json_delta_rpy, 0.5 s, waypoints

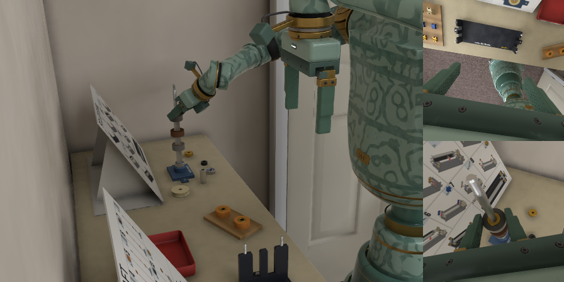R 526 -430 203, 51 -56 -65, -74 -68 0, 38. L 421 278 419, 1 -1 -100, 1 -100 1, 110. Base. Camera 722 959 671, -20 -91 -37, -97 23 -4

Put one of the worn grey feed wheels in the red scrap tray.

{"right": {"position": {"x": 3.9, "y": 10.3, "z": 130.5}, "rotation": {"roll": 0.1, "pitch": 0.0, "yaw": 1.1}, "grip": 0.27}, "left": {"position": {"x": 0.0, "y": 0.1, "z": 0.1}}, "base": {"forward": 0.2, "left": 0.2, "turn_left": 0.0}}
